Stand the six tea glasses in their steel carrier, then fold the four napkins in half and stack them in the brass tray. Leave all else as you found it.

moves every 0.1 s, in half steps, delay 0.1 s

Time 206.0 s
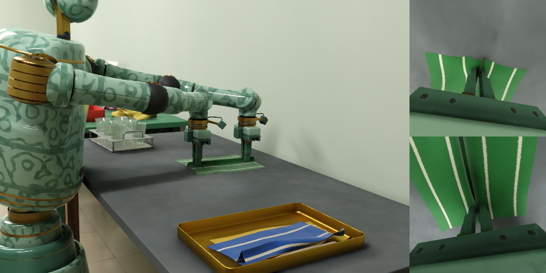C511 R497599613501600499544499410006e464534549 L539598631501600499544498410009e467536642

R499508499500500500497
L499510501501500501497
hold
hold
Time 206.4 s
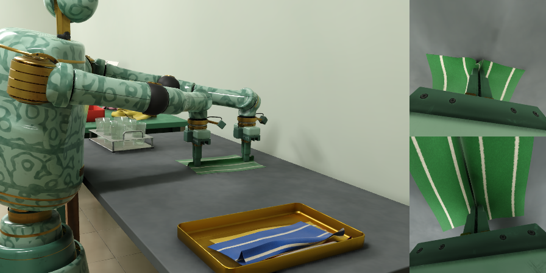C511 R497599613501600499544499410002e465534548 L539598632501600499544499410002e467535642

R499506499 L499506501499498501505
R499494499499500501505 L499496501
R499480499500498503500 L499480501500498500500
R499458499500496503500 L499456501501496501500
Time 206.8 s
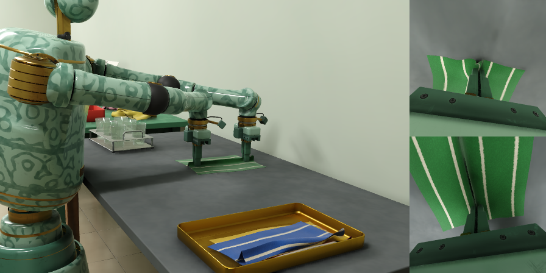C511 R497599612501600499544499410002e465534548 L539598632500600499545498410002e467535642

R497440500501496501500 L497438500501494501500
R494436497501496501500 L496434499501494501500
R491438494499494501500 L493436499500494500500
R486440492499496501500 L486438497
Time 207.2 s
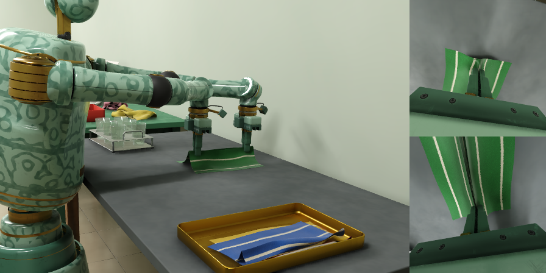C511 R496588612500600500547500412002e467527546 L539587632500600499548500412002e467531645

R477440489 L477438495501498501500
R473442485 L472442492
R469446480 L467446490e488474541
R462452482 L459450490e485474547
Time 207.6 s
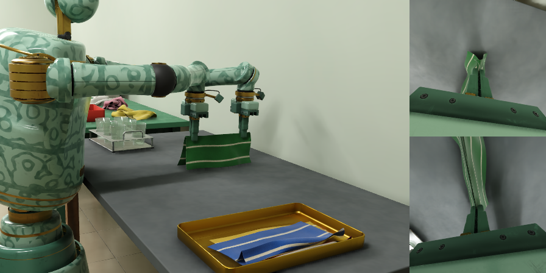C511 R493575610500600500548500412002e470520542 L535574630500600500549500413002e466527652

R455458483499498501500 L453454490
R449466483 L448464490
R442474485 L442474491
R439486488 L438484492
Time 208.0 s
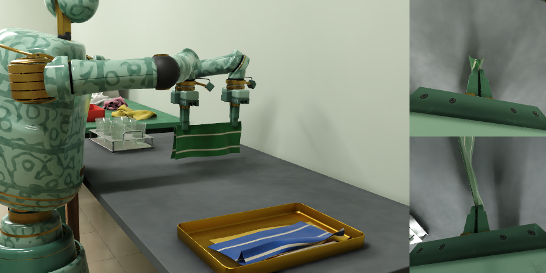C511 R484566607500600500549500413002e473514535 L525565628500600500549500413002e462522662

R436494491e504510487 L435492492
R435498492 L433498493
R435498492 L435500495
R435498492 L433500493
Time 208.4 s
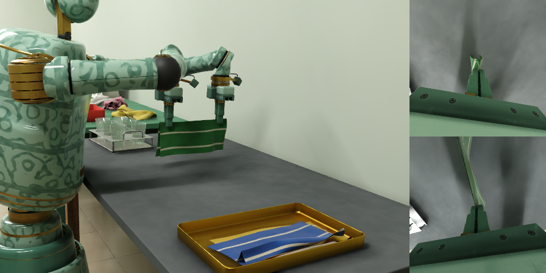C511 R471564604500600500549500413002e474515533 L512562626500600500549500413002e457520672

R435500492 L435500492
R435500492 L433500493
R435500492500500500500 L436500493
R442500493 L443498495
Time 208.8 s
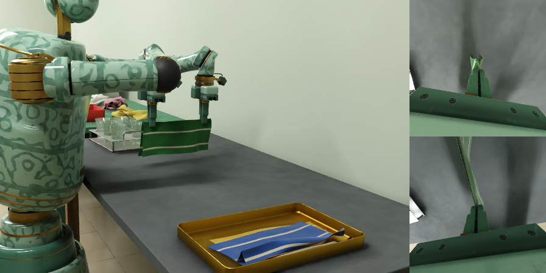C511 R455564603499600500549500413002e473517533 L497563625500600500549500413002e450519680

R452500495 L452498495
R465498496 L463500497500500500500
R475498497 L475500497
R486500497 L486500497
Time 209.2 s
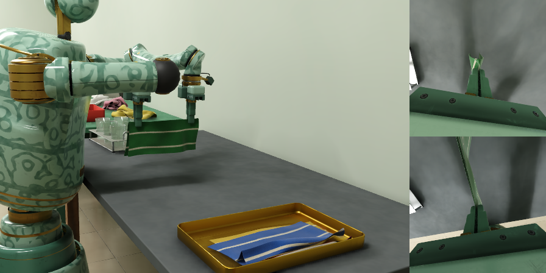C511 R447564602500600500549500413002e473517535 L488562624500600500549500413002e447518683

hold
hold
hold
hold
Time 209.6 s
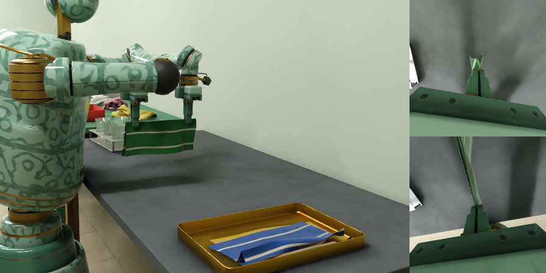C511 R445564601499600500549500413002e473518535 L486563623499600500549500413002e447518683

hold
B501497500
B503492500
R499498499 B506485500
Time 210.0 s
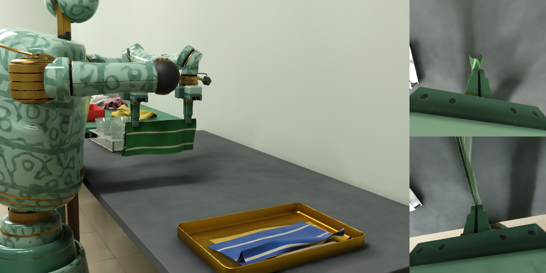C511 R445564601499600500549500413002e473518535 L486563623500600500549500413002e447518683

B509478500
B511472500
B513467500
L500498500 B515462500
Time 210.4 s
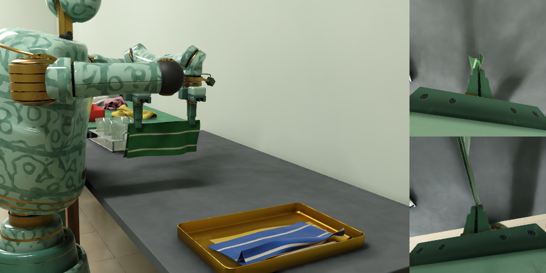C511 R449564593499600500549500413002e477517527 L490563615500600500549500413002e451518675

B518457500
B519453499
B521449499
B522445500
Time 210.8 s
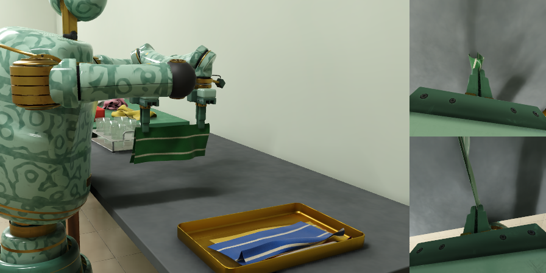C511 R458564575499600500549500413002e485517509 L499563597500600500549500413002e459518657

B523443500
B523441500
B524440500
B525439500
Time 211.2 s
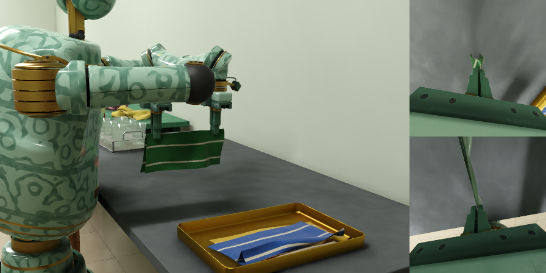C511 R470564548499600500549500413002e499517479 L512563570499600500549500413002e474518627

B525439499
B524439499
B523441500
B523443500
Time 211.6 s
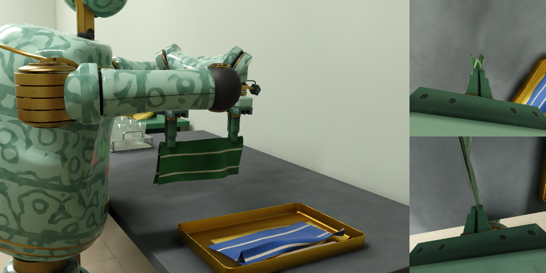C511 R483564523499600500549500413002e512518453 L524563544499600500549500413002e486518602

B522446500
B521449500
B519453500
B517457499
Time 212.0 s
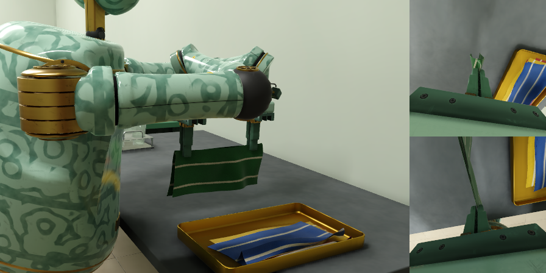C511 R493564500499600500549500413002e522518432 L535563522499600500549500413002e496518580

B515462499
B513467500
B511473500
B508479500
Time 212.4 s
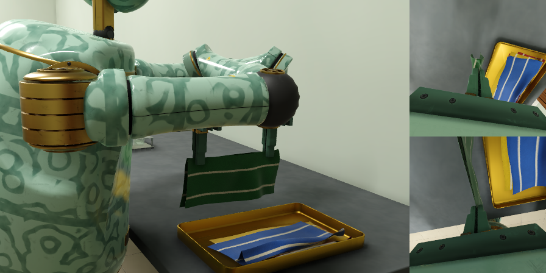C511 R500564486499600500549500413002e527518420 L541563508499600500549501413002e502518568

B506485500
B503492500
hold
hold
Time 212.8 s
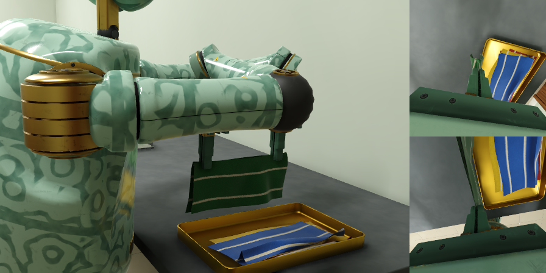C511 R503564480499600500549500413002e530518414 L545563501499600500549501413002e505518562

hold
hold
hold
hold
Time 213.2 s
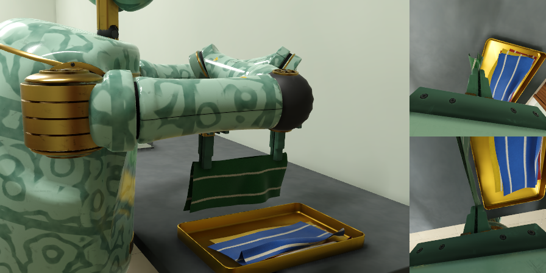C511 R503564480499600500549500413002e530517414 L544563502499600500549500413002e505518562

hold
hold
hold
hold
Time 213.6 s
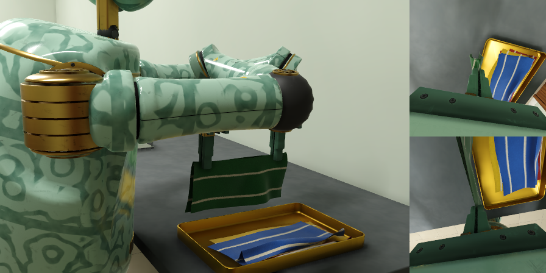C511 R503564480499600500549500413002e530517414 L544563502499600500549500413002e505518562

hold
hold
hold
hold
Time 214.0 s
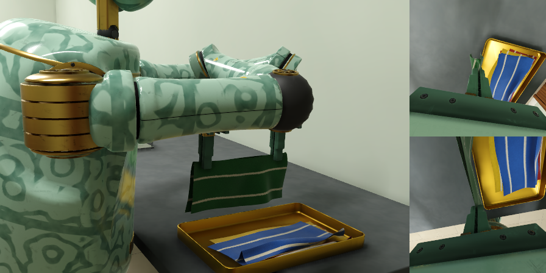C511 R503564480499600500549500413002e530517414 L544563502499600500549500413002e505518562

hold
hold
hold
hold
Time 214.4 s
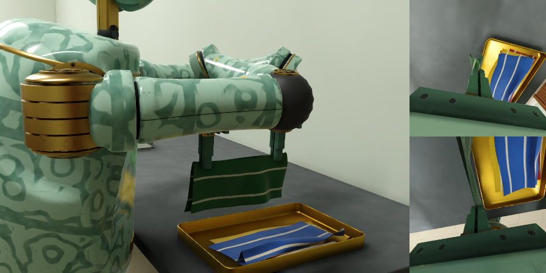C511 R503564480499600500549500413002e530517414 L544563502499600500549500413002e505518562

hold
R503502491 L504502493
R507508484501500501500 L507506484501500501500
R513512476503500500500 L513512476
R518514470504500501500 L518516470503500500500
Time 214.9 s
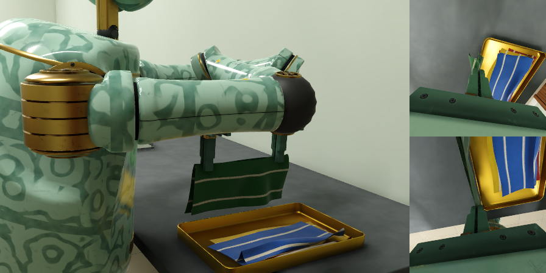C511 R504565478499600500549501413002e531518412 L545564499499600501549501413002e506519560

R520516466 L518516467506500500500
R518518465504500501500 L520516466
R520516466504498501500 L518516467503500500500
R520516466504498501500 L518516467504500501500
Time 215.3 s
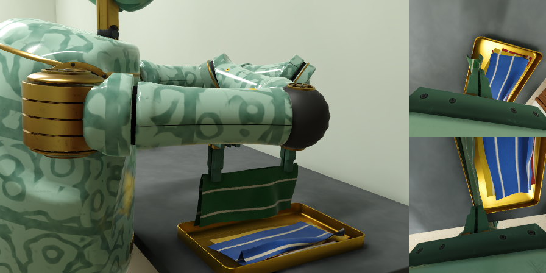C511 R508569471498600504549504413002e534522403 L550567492498600503549504413002e512520553

R518516467506500503500 L518516467509500503500
R518516467509500506500 L518516467510500504500
R518516467511500506500 L518514467510500504500
R515516467511500506500 L517514469511500506500
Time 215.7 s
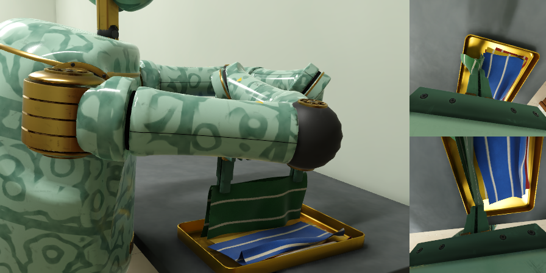C511 R513572464495599509549510414002e535526392 L554571485495599509549511413002e518520544

R515516467511500506500 L517514469511500506500
R517516469510500507500 L517516469511500506500
R517516469510500507500 L518516470511500506500
R517518469513500507500 L515516470511500506500
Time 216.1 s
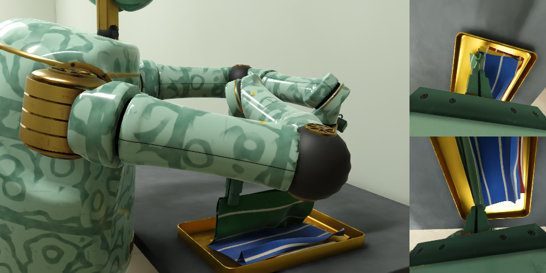C511 R516576457490598517548520415002e534532379 L558575479490598518548520415002e524520532

R514520469513500507500 L515516470513500504500
R514520469513500507500 L515518470513500504500
R515520470513500507500 L517518472514500506500
R515520470513500507500 L517520472513500507500
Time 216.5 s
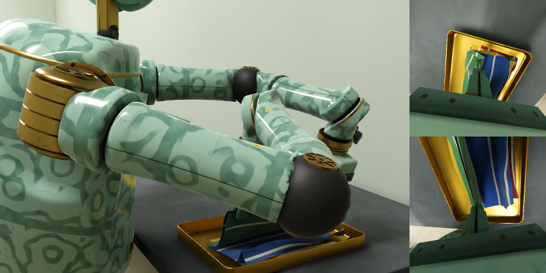C511 R521581450484595528547532418002e529540363 L562579472484595528547532417002e528521515

R514522472511500506500 L517522472511500506500
R513522473510500504500 L515522473510500504500
R511522477509500506500 L511520477509500503500
R508518480507500504500 L510516482507502501500
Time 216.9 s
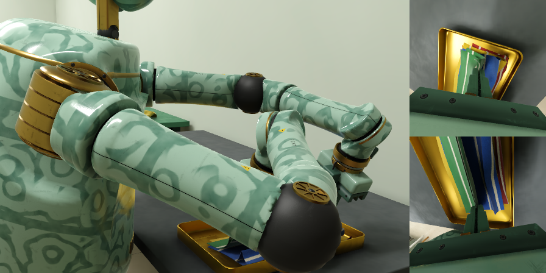C511 R524586444480592535545540420002e524545354 L565584466479592535545540420002e528525500

R506514486506500503500 L507512487507502501500
R504510490504500501500 L504508490
R501504496503500503500 L503504494503500500500
hold
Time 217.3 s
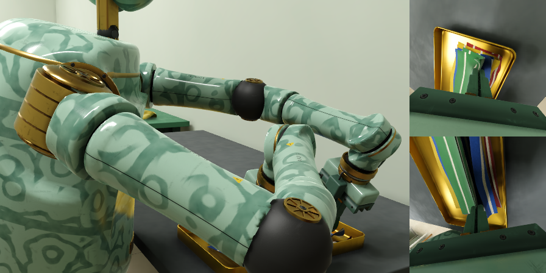C511 R525588442479590538544544422002e522547350 L566587463479590538544544422002e527527493

hold
hold
hold
hold
hold
hold
hold
hold
R499500499
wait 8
R499498501500500500526 L499500501500500500526
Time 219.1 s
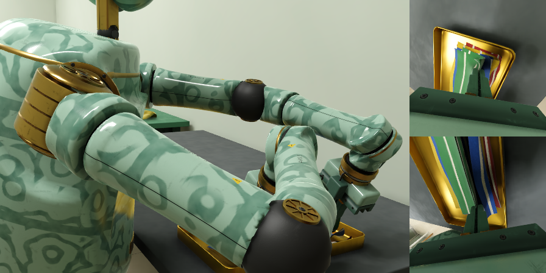C511 R525588442479590538544544422002e522547350 L566587463478590538544544422002e527527493

hold
hold
L499498499
hold
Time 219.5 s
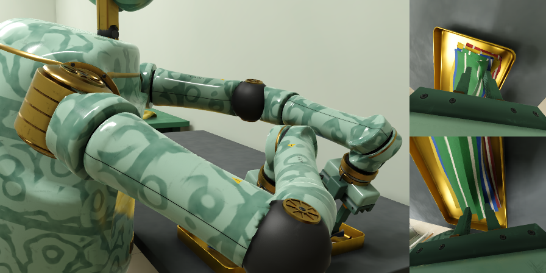C511 R525588442478590538544544422028e522547350 L566587464478590538544544422028e527527493

hold
R499500499
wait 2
R500494497499500499500 L500494497
R503486494 L503486494499500499500
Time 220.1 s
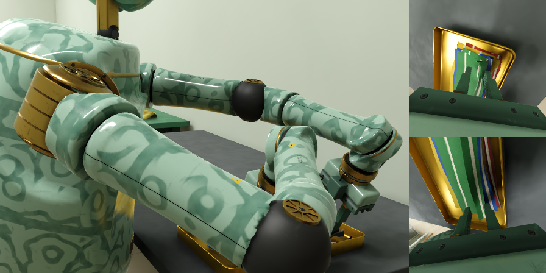C511 R525588441478590538544544422028e522547350 L566587463478590538544544422028e527527493

R503474491496500499500 L506476491494500497500
R503466491491500497500 L506466491493500496500
R503462494486500492500 L503462494486500492500
R501464499477500486500 L499464499479500487500
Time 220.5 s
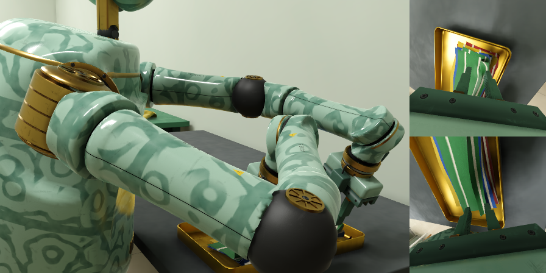C511 R526583440481592534545539420028e524541351 L567581462481592534545539420028e528523497

R497466503474500486500 L497466503474500486500
R497468506476500487500 L496470504476500487500
R496474504482500490500 L496476504482500490500
R497482503487500493500 L497482503487500493500
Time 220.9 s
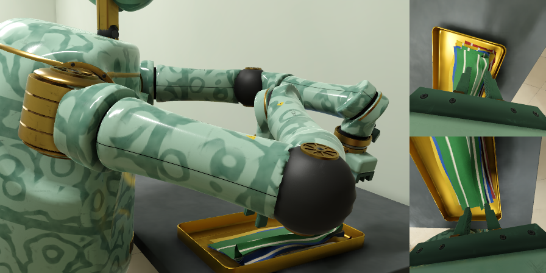C511 R526576440489597519548522415028e529533358 L567575462490598519548522415028e528520509

R497490500493500496500 L499490501491500497500
hold
R499498501 L499498499500500500500
hold
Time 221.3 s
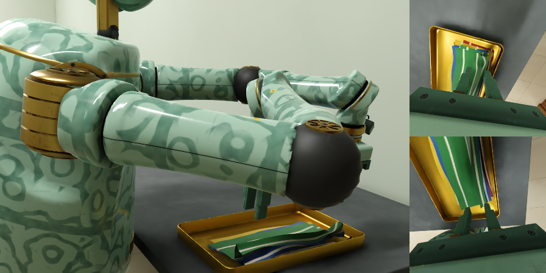C511 R526574440493599513548515414028e531528361 L567572462493599513548515414028e528520514

hold
L499500501
hold
R494504506501500501500 L496504507501500501500
R492508514503500503500 L490508513504500501500
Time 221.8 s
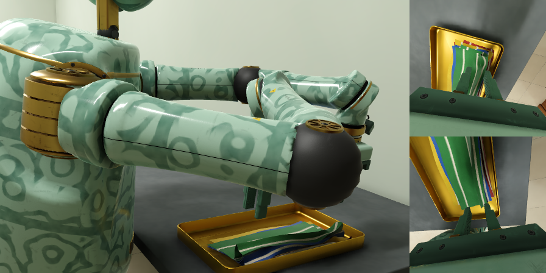C511 R526574441493599513548515414028e531528362 L567573462493599513548515414028e528520514

R489512523506500503500 L483512520506500503500
R487514527509500503500 L480514526507500504500
R485516530509500503500 L479518527509500506500
R486518531507500504500 L479518527509500506500
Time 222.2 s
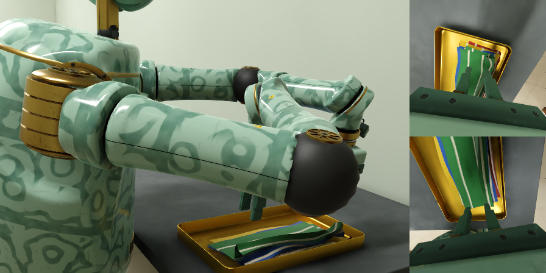C511 R523577446490598518548520415028e532533365 L564576467490598518548520415028e527521518

R486518531507500504500 L479516527507500504500
R485516530509500506500e496534516 L479516527507500504500
R487518527510500504500 L480518526509500506500
R489522523509500503500 L483522520507500504500
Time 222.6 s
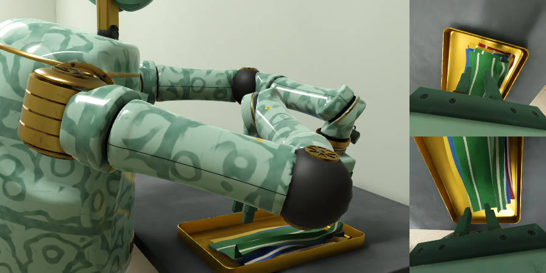C511 R521580451487597522547526416028e531538368 L560579472488597522547526416028e527521521

R492528514 L490528513
R497532506 L496532504501500501500
R503532497 L500532497
R506530489 L504530487
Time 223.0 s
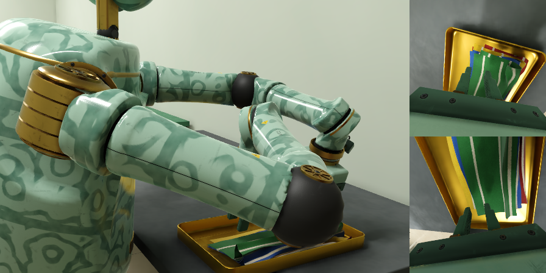C511 R519586455486596526547529417028e530544369 L558585475486596526547529417028e526525522

R510518479 L511518480
R514506472 L514506472
R515500467 L517500469
R517500469 L517500469
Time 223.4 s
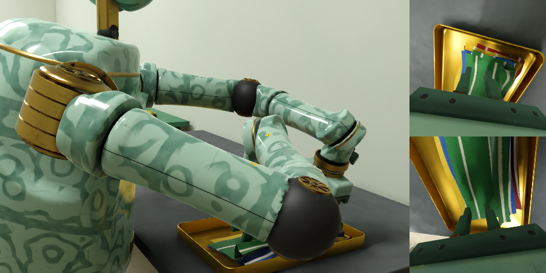C511 R522591450486596526547530417028e528545363 L560590470485595526547530417028e527528514

R517500469 L517498469
R515498470 L517498469
R513498473 L514498472
R511500477 L511498477
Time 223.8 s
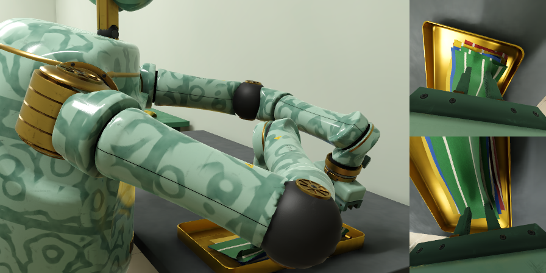C511 R525591443486595526547530417028e526544357 L564590464485595526546530417028e528529506

R508500483 L507498484
R506498489 L506500489
hold
hold
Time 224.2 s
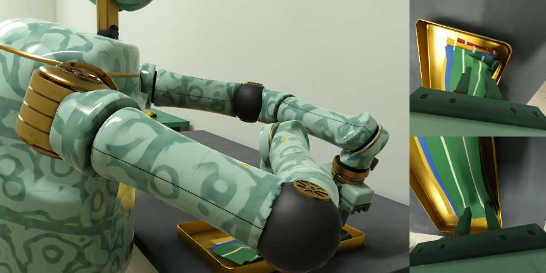C511 R527591440486595526547530417028e525543354 L566590461485595526546530417028e528529502

hold
hold
hold
R499488499 L499486499
R499474499499500499500 L499472499499500499500
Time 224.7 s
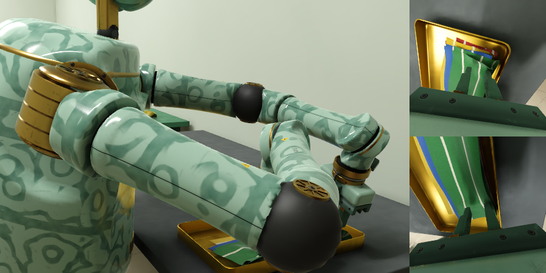C511 R527591440486596526547530417028e525543354 L566590460485596526546530417028e528529502

R499458499 L500458500497500497500
R497448503496500499500 L499448501496500496500
R496446504489500494500 L497444503489500494500
R494448506482500490500 L496446507483500492500
